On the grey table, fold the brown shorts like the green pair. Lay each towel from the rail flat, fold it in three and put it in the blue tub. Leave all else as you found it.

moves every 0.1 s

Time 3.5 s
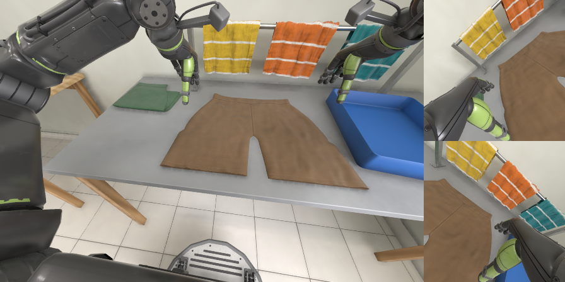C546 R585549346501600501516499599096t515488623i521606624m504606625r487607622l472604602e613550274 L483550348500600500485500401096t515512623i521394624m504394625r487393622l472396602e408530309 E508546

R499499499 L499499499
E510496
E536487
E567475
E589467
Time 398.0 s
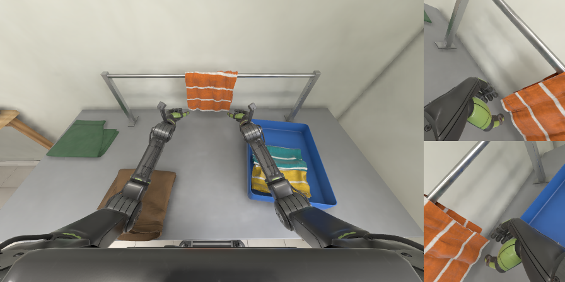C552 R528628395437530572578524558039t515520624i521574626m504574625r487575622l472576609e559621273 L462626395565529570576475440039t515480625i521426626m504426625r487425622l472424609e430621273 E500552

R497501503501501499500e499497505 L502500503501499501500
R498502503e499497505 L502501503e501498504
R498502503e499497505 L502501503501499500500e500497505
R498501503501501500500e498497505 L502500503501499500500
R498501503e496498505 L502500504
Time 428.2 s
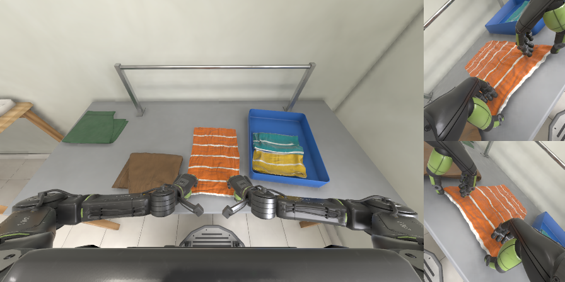C552 R522658301499600503467497594039t515520624i521574625m504574625r488575621l472577609e606602263 L475658303501600503465503406039t515480624i521426625m504426625r487425622l473423609e390602270 E500552

R501506498 L499506499
R501504498 L499504499
L500502499
R500500499
hold
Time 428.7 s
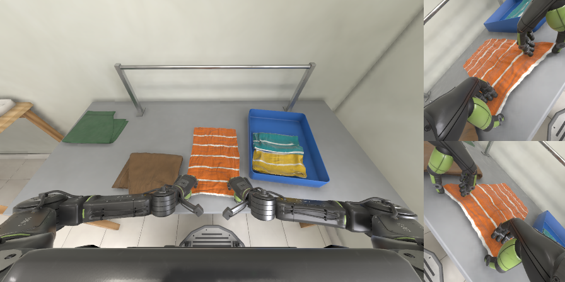C552 R522660301499600503467497594039t515520624i521574625m504574625r488575621l472577609e606603262 L475660303501600502465502406039t515480624i521426625m504426625r487425622l473423609e390602269 E500552

hold
hold
R500501499 L500501499
R500502499 L500502499
R500503499 L500503499
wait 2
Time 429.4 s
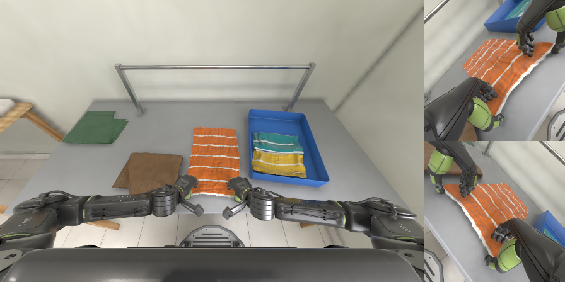C552 R522661301499600503467497594039t515520624i521574625m504574625r488575621l472577609e606603263 L475660304501600502465502406039t514480624i521426625m504426625r487425622l473423609e390602269 E500552

R500502500 Lt502501500
Rt501500501
R501502499500500500500t501500501 L499502499
R501502499
Lt502501501
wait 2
R500502499500500499500
R500502499499500499500 L500502499499500501500
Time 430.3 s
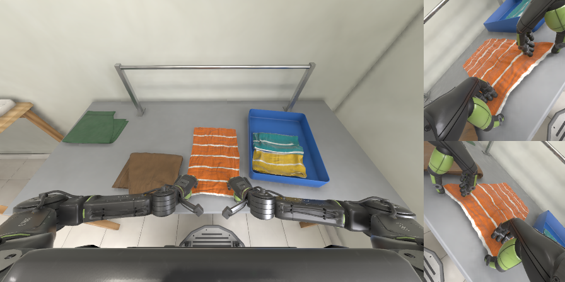C552 R522660301500600502467498594039t515520625i521574625m504574625r488575621l472577609e605603263 L475660304501600502465502407039t515480624i521426625m504426625r487425622l473423609e390602269 E500552

R500502500t501503500i500499500r500494500l500494500 Lt501498500m500501500r500506500l500506500
Rt501508499i500496500m500498500 L500502500t501491499i500504500m500502500
Rt501515497i500493499m500497500 Lt501485497i500507499m500504499
R500502500t502521495i500489498m500494499r500497500l501498500 L500502500t502478494i500511498m500506498r500502500l500502500
R500502500t501516495i500490498m500494499r500497500l501497500 L500502500i500509498m500506498r500503500l500503500
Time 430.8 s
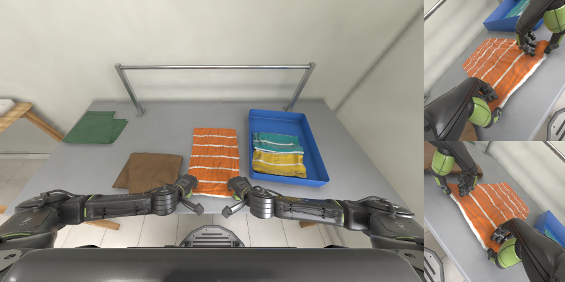C552 R522661301500600502467498594015t516537621i521565624m504570624r488568621l472571609e605603263 L476661304500600501465501407015t516463621i521434624m504431624r487432622l473429609e391602270 E500552

R500501500t501514496i500491498m500494499r500496500l500496500 Lt501487496i500508498m500506499r500503500l500504500
R500501500i500493498m500495499r500496500l500496500 L500501500i500506499r500503500
Rt500506499i500494499m500496500r500496500l500496500 L500502500501500500500i500505499m500504500r500503500l500503500
R501501500501500500500t500504499i500496499m500496500r500496500l500496500 Lt500497500i500505500m500504501r500504500l500503500
R500502500t500504498i500495499m500496500 L499502499t500496499m500503500l500504500
